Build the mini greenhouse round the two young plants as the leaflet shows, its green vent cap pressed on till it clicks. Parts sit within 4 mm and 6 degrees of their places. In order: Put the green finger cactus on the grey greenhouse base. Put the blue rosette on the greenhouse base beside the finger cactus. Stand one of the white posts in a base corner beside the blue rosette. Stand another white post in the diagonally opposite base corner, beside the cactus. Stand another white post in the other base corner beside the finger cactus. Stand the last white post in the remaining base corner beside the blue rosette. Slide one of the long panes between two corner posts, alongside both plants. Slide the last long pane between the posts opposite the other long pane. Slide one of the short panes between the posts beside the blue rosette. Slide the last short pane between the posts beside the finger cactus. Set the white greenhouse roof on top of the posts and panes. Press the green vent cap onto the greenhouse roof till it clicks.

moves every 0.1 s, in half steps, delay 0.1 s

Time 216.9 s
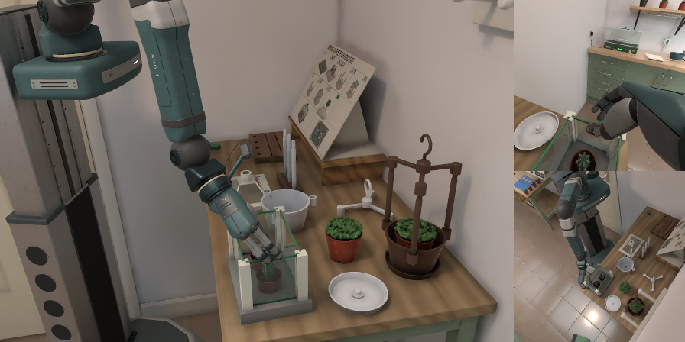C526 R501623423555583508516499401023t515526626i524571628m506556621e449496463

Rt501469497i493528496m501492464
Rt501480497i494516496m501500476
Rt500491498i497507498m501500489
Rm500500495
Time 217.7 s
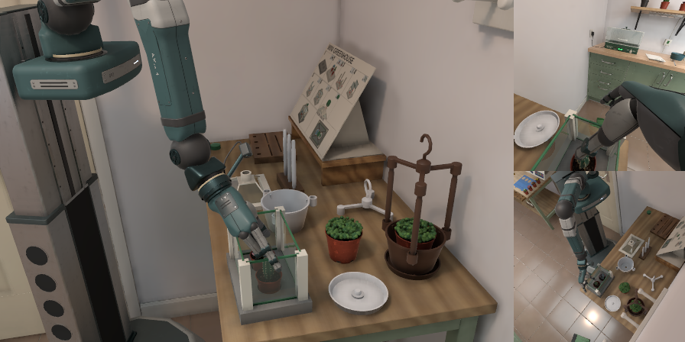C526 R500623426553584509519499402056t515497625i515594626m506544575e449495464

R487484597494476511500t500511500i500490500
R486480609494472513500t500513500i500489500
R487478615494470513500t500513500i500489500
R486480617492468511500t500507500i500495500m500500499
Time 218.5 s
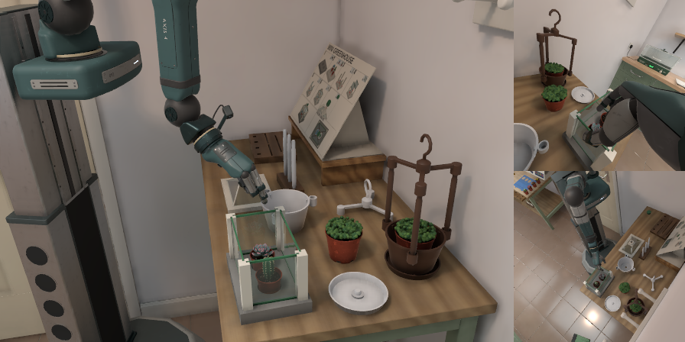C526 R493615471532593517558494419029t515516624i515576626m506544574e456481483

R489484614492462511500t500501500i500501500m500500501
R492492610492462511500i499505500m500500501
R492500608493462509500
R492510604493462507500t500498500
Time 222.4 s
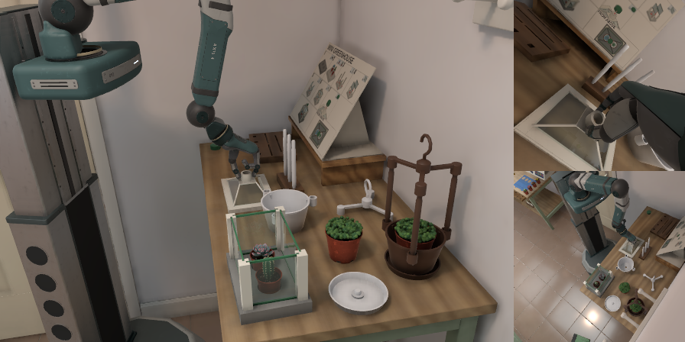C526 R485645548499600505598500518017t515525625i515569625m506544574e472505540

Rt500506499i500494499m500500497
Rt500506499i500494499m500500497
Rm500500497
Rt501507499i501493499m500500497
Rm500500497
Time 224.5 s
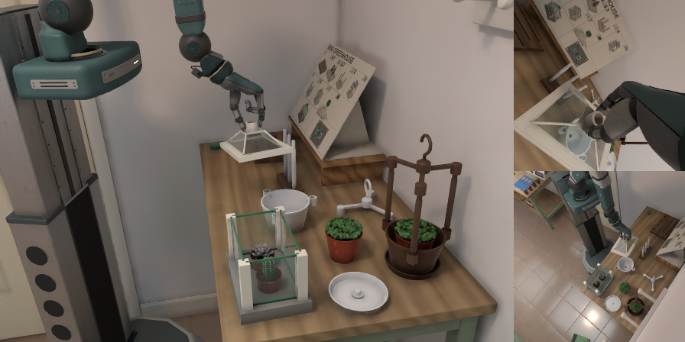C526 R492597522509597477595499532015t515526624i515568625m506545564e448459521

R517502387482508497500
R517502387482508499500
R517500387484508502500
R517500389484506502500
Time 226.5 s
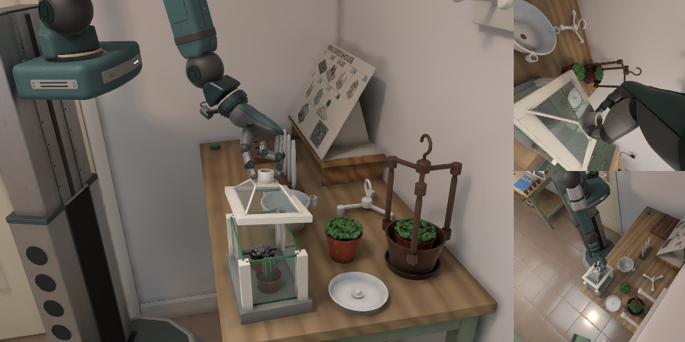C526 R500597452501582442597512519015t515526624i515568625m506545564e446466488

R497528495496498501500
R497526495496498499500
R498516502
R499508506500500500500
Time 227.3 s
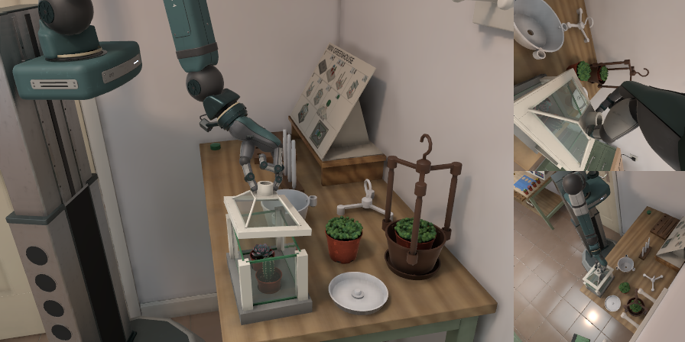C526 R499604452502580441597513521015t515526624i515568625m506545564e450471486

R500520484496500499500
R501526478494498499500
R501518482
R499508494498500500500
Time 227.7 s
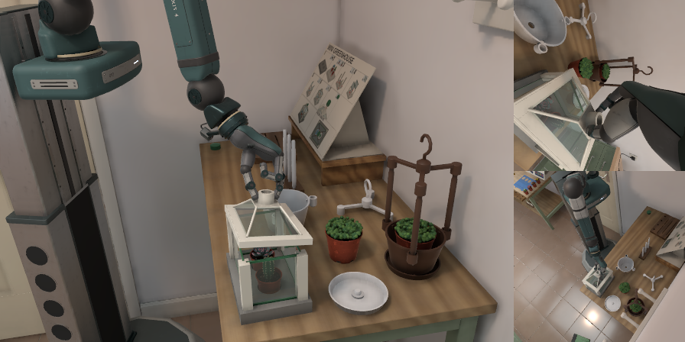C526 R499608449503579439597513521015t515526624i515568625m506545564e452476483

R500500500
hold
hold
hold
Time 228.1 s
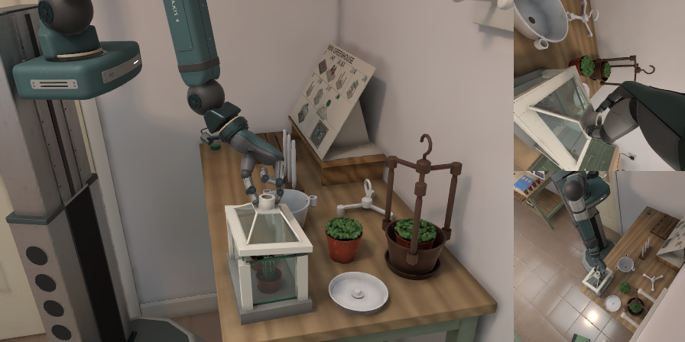C526 R500610448503578438597513521015t515526624i515568625m506545564e453477483

R500500498
R501502494500500502500
R501506492498498502500
R499508492
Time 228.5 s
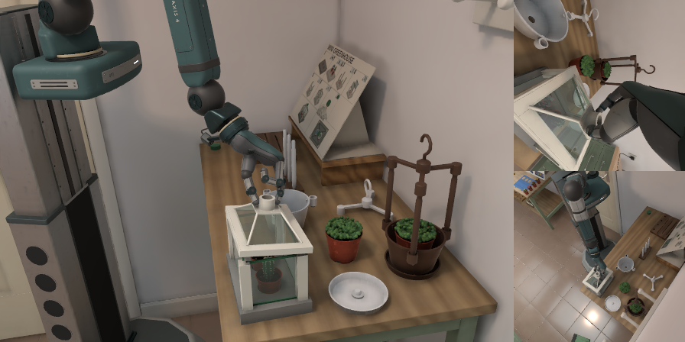C526 R500610447502578438597514521015t515526624i515568625m506545564e453477482

R492508497496500497500
R486506500493500493500
R484506502490498488500
R488506498488498486500
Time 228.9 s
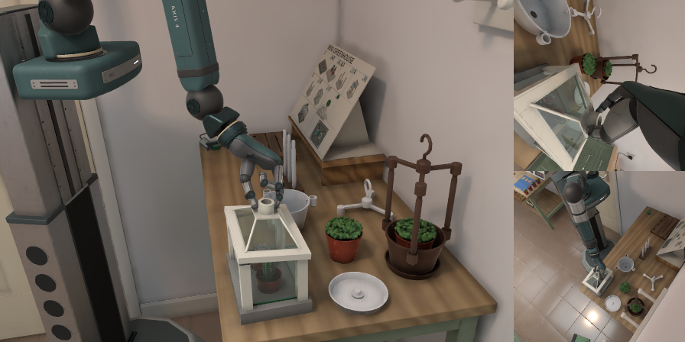C526 R499611446504576436597512521015t515526624i515568625m506545564e453479481

R492508497488500486500
R494508497490500488500
R496508499491500491500
R496506501495500493500
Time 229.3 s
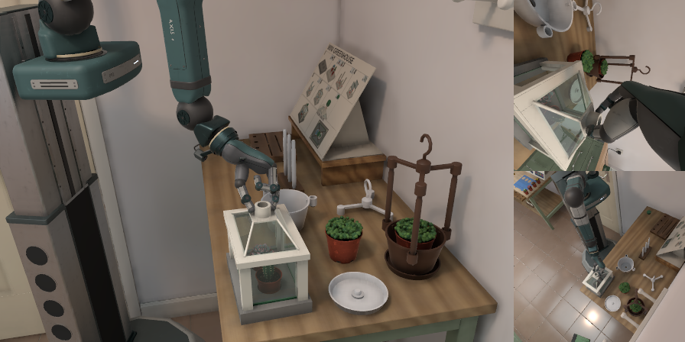C526 R497613446511570430598505521015t515526624i515568625m506545564e455484479

hold
hold
hold
R500502500t500503499i501497499
Rt500499500i500499500
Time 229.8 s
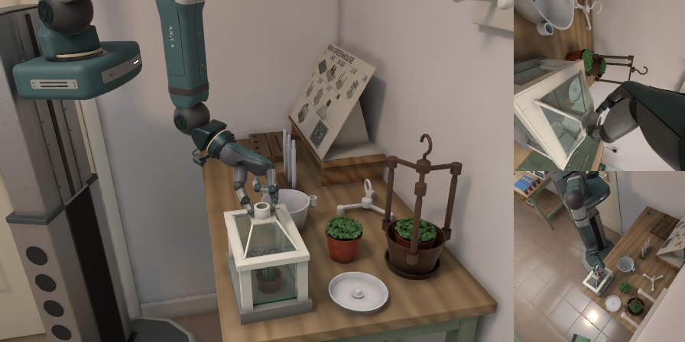C526 R497614446514568428598503521015t515526624i515568625m506545564e456486479

Rt500498500i500502500
Rt500496500i500504500
Rt500494500i500507500m500499502
Rm500499505
Rm500500506
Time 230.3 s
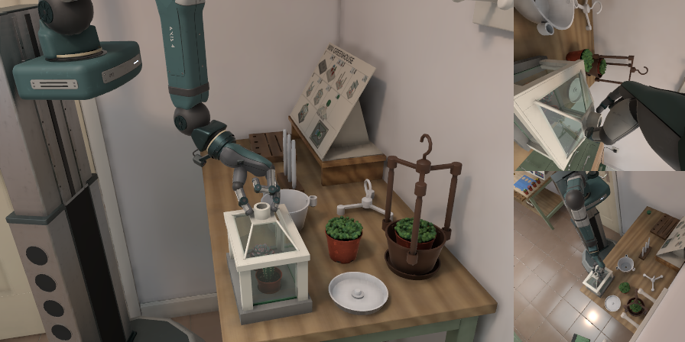C526 R497614446514568428598503521023t515521624i515574625m506544566e456486479

Rm500500506
Rm500500505
hold
hold
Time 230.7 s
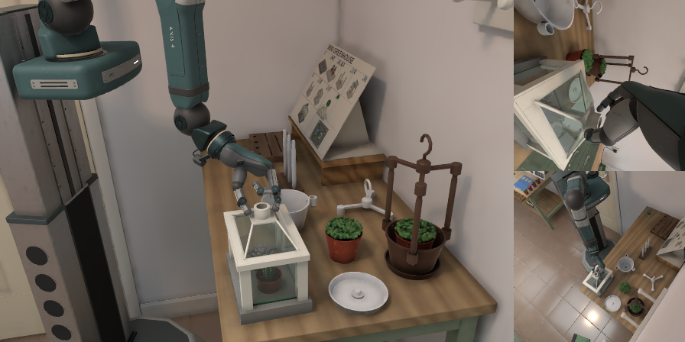C526 R497614446514568428598503521026t515519624i515575625m506544573e456486479

R500478500
R499460504t500494500i500505500
R500464516502498498500
R501484535504496499500t500496500
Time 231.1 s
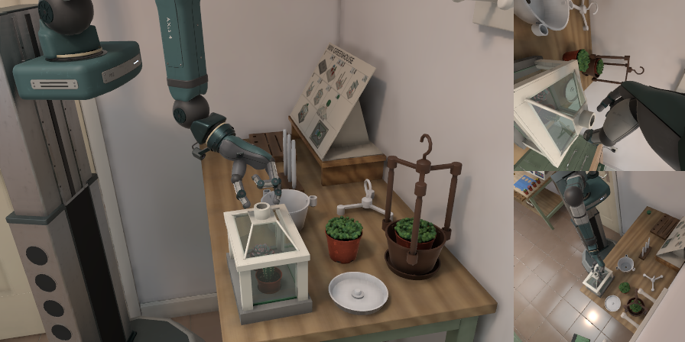C526 R497609447514568428598502521030t515516624i515578625m506544574e455482480

R503504563508494499500
R503514587512490498500
R503520604514488498500
R502522609514486498500
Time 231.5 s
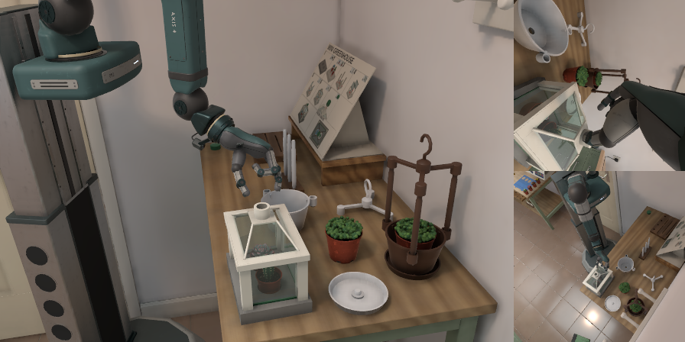C526 R497610461518573434596499526033t515514624i515580625m506544574e457480485

R503522612514484500500
R504522610514484500500
R506522610514484500500
R503524612516484502500
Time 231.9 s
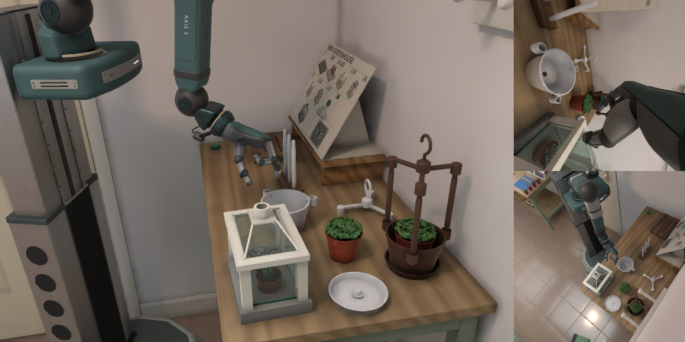C526 R498614483525579443593496536033t515514624i515580625m506544574e463483497

R501524613516484502500
R497522613514484502500
R493524612514482504500
R489524612514482504500
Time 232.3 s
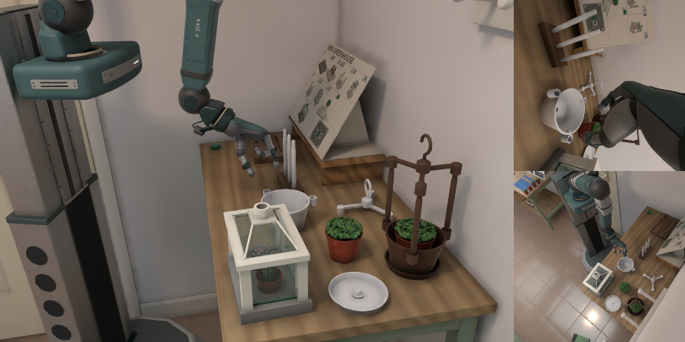C526 R498619506529584455588494546033t515514624i515580625m506544574e468487510

R486524609513482506500
R482524608513482506500
R479524610513482506500
R477526610513482506500
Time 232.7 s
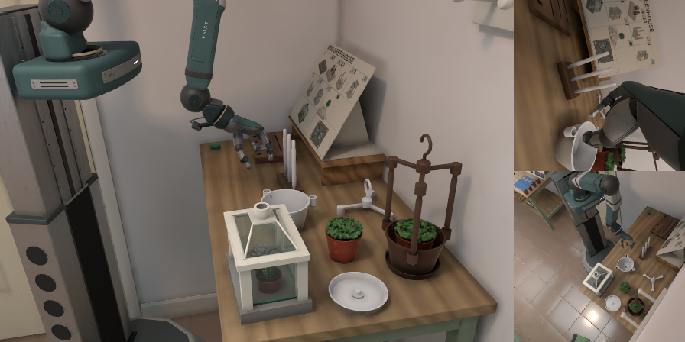C526 R494625531531590468581492558033t515514624i515580625m506544574e470491530

R475526610513482508500
R477526610513482508500
R477526610511484510500
R475526610511484510500
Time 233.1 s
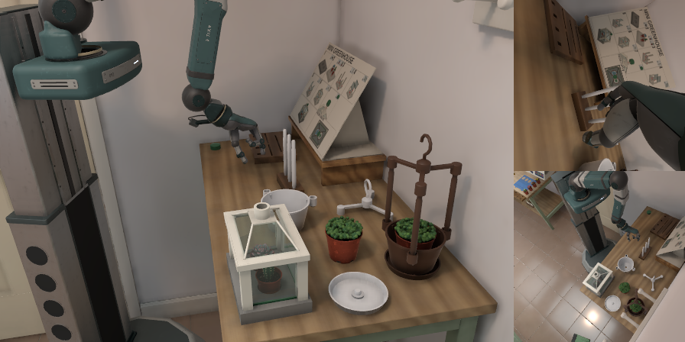C526 R490630551529593478575492565033t515514624i515580625m506544574e469495543

R473524609511484510500
R472524609509484509500
R470524609509484509500
R464524608508484511500
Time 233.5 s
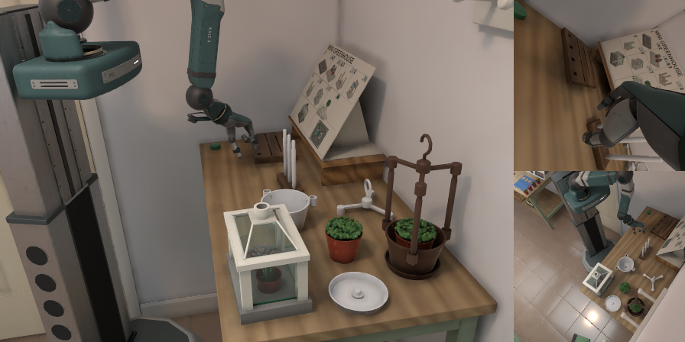C526 R485636573525596487568492573033t515514624i515580625m506544574e464498558

R460524605508486511500
R456522605506486511500
R452522602506486511500
R448522601506488511500
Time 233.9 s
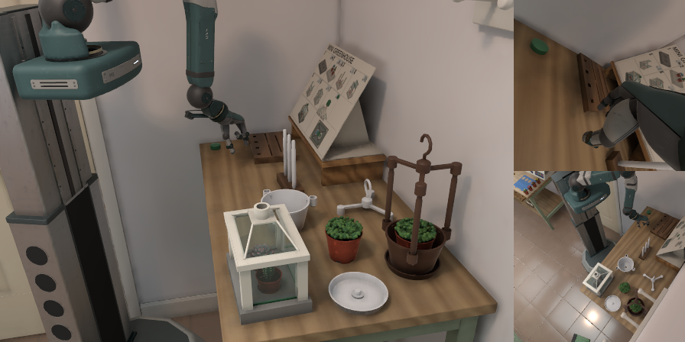C526 R476641597517598494560494580033t515514624i515580625m506544574e454502575

R448520601506488511500
R446520601504488513500
R446520601502490512500
R449522599502490512500
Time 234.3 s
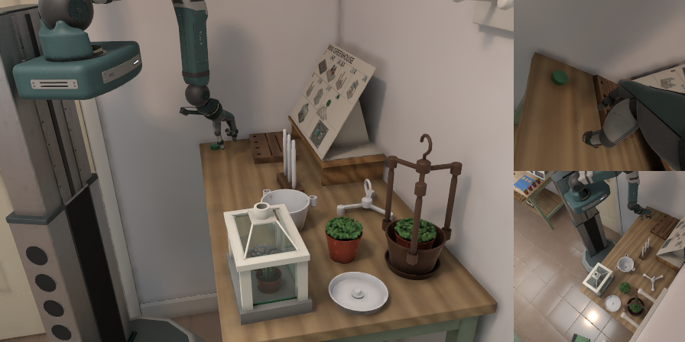C526 R467645615510599498554496584033t515514624i515580625m506544574e446505583

R447522599502492510500
R449520596502492510500
R456516580503494509500
R467512560503496507500
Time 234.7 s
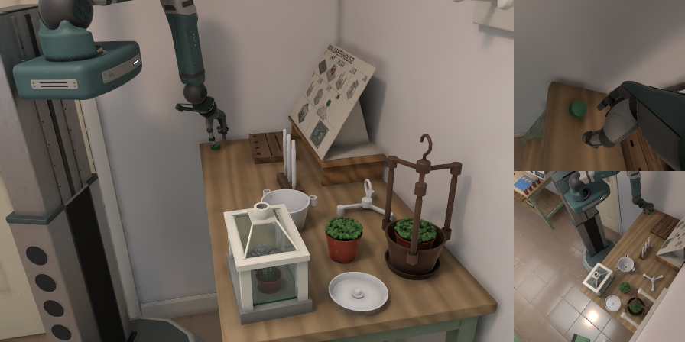C526 R456650636502600499549500587033t515514624i515580625m506544574e434511593

R481506532
hold
hold
hold
hold
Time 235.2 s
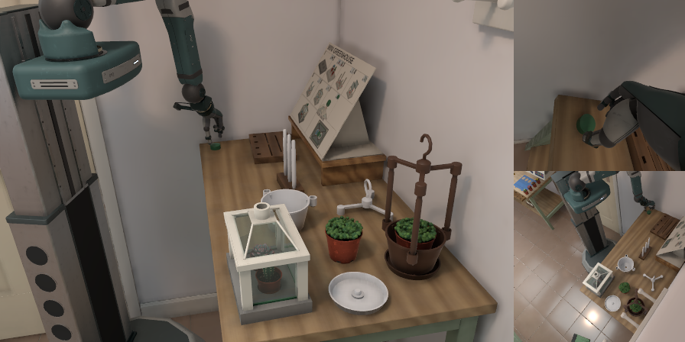C526 R453651640500600500548500588033t515514624i515580625m506544574e432513595

R498514502
R498526502
R498534500
R500530500
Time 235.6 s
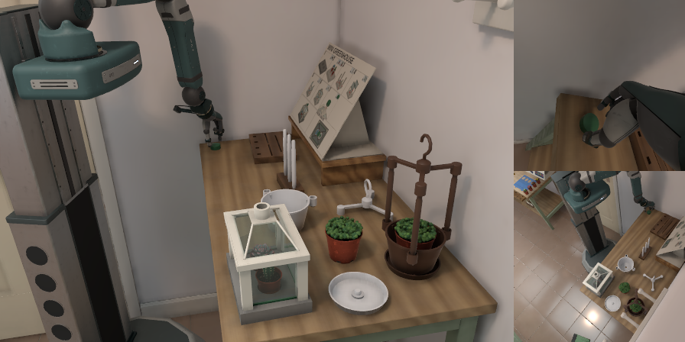C526 R453655640500600500548500588033t515514624i515580625m506544574e432516595

R498520498
R500506500500500500500
hold
Rt500506500i500495500
hold
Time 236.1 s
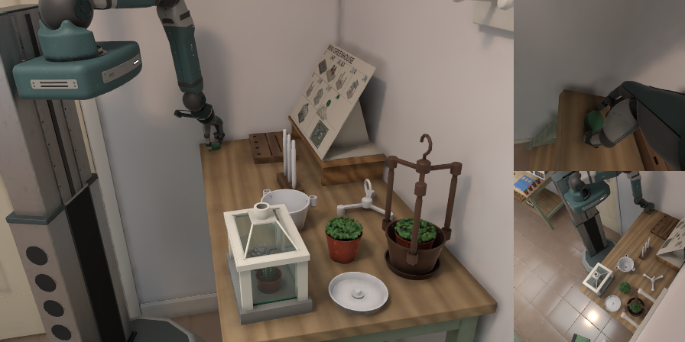C526 R453658640500600500548500588033t515514624i515580625m506544574e432520595

Rt500505500i500495500
Rt500504500i500495500
Rt500503500i500495500
Rt500503500i500495500
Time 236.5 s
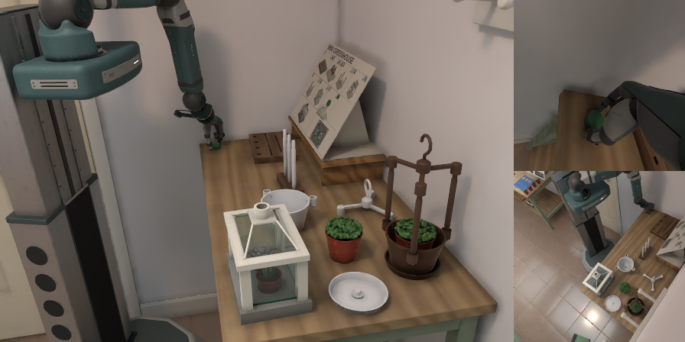C526 R453658640500600500548500588024t515520624i515574625m506544574e432520595

Rt500499500i500499500
Rt500503499i500497499
Rt501508499i501493499m500500497
Rt501511498i502491498
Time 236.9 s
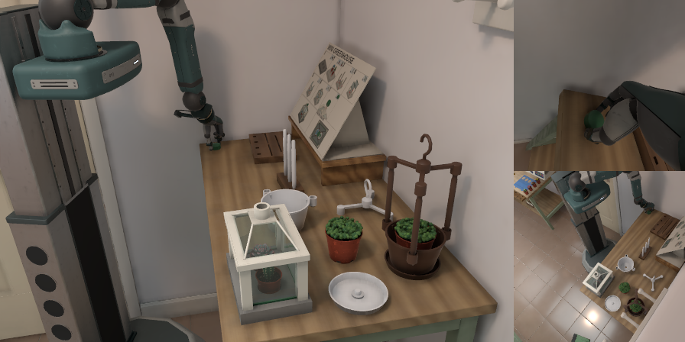C526 R453658640500600500548500588022t515521624i515571625m506544574e432520595

Ri501491498m500500497
Ri501490498m500500497
Rm500500497
Rt500510498m500500497
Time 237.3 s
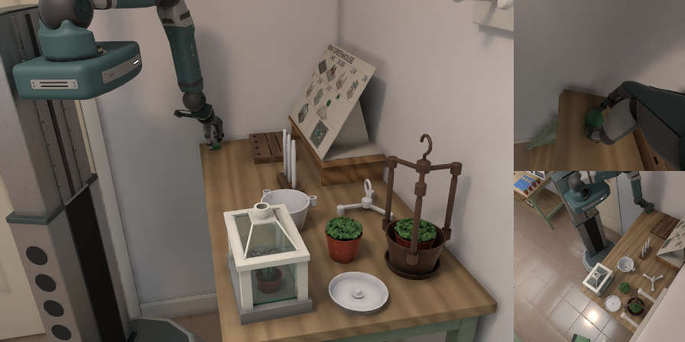C526 R453658640500600500548500588020t515522624i515571625m507544569e432520595

Rm500500497
R500496498
R501478496m500500497
R503456490500502500500
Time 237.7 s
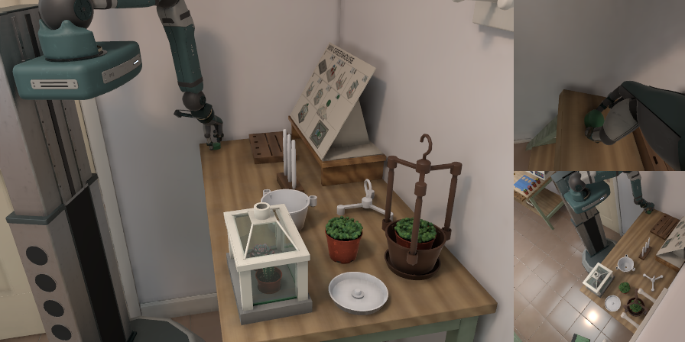C526 R453657640500600500548500588020t515522624i515571625m507544566e432519595

R514446472500506500500
R526448447500510500500m500501498
R537448427500516500500
R543446413500518500500
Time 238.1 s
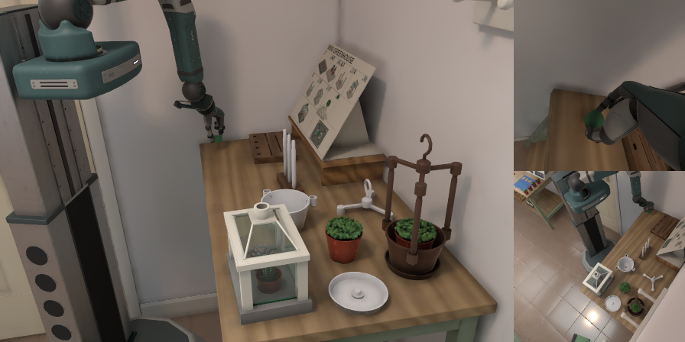C526 R456647633500600500552500585020t515522624i515571625m507544563e435509593

R546444408500520500500
R546444406498522500500
R548444406498522502500
R548444406498524502500
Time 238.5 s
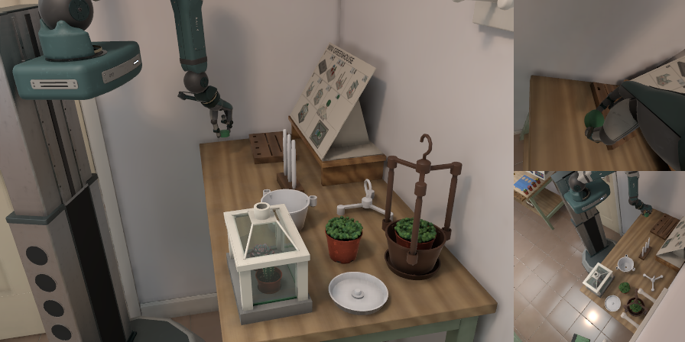C526 R465635614500600500565500576020t515522624i515571625m507545563e442497584

R548444406500524500500
R547444404500524500500
R547444404498524500500
R549444404498526500500
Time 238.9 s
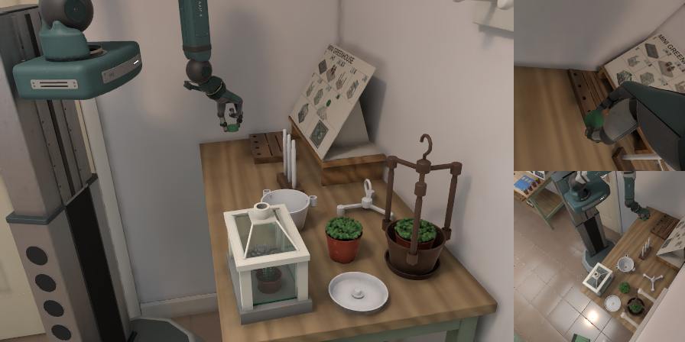C526 R474624595500600500577500564020t515522624i515571625m507545563e449485571

R549444404500526500500t502509498
R549444404500526500500
R549444404500526500500
R549444404500528500500
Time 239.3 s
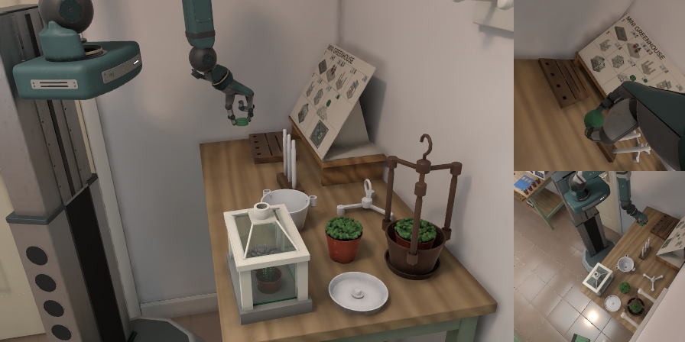C526 R484612577500600500587500549021t516522624i515571625m507545563e451473556

R547444402500528500500
R545446402498526500500
R540454397498528500500
R537462390498530500500
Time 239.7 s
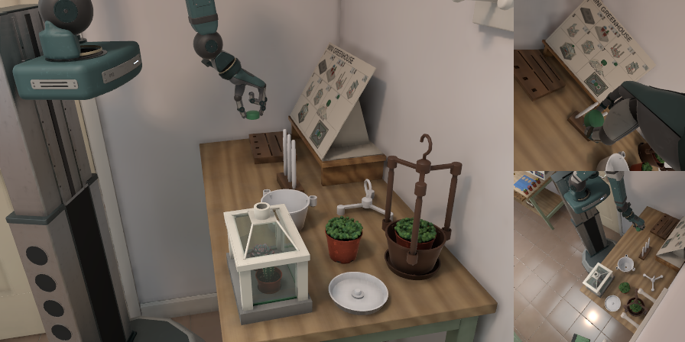C526 R493601557500600500595500531021t516522624i515571625m507545563e449463541

R527474385500530500500
R520484382498530500500
R512496378498530500500
R508506378498532500500
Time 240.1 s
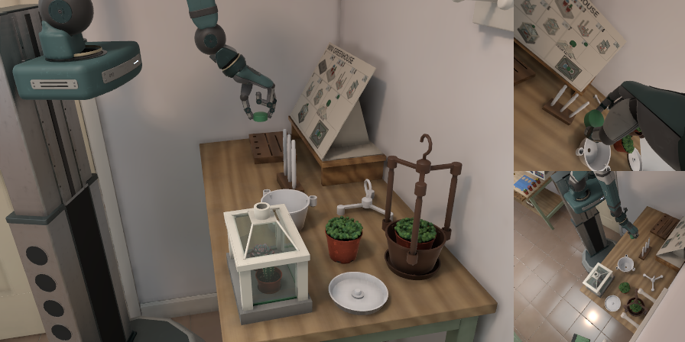C526 R498596532500600500600500507021t516522624i515571625m507545563e447458524

R502512377500532500500
R500514377500532500500t500509499
R500516377498530500500
R500516377498530500500
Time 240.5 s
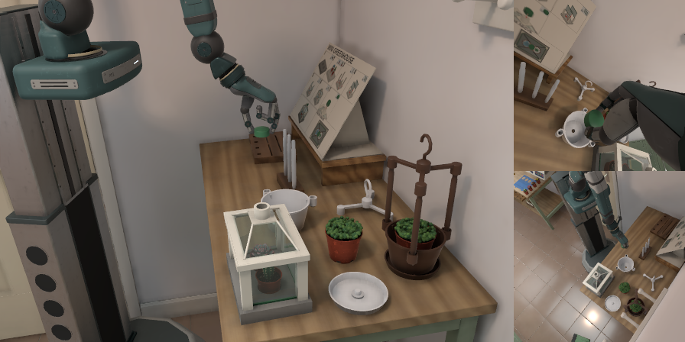C526 R498598511500600501599500487021t516522624i515571625m507545563e449459515

R498516376498530500500
R498516376498530500500
R496516376498528500500
R498516378500526500500
